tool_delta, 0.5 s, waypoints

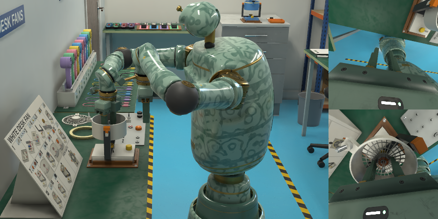R -205 685 1711, 0 100 0, 50 0 86, 41. L -55 566 1513, 1 100 1, 1 -1 100, 26. Base. Camera 807, 0 33 94, 100 -1 0

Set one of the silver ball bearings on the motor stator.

R508520420501500498500 L500500500 B500500500
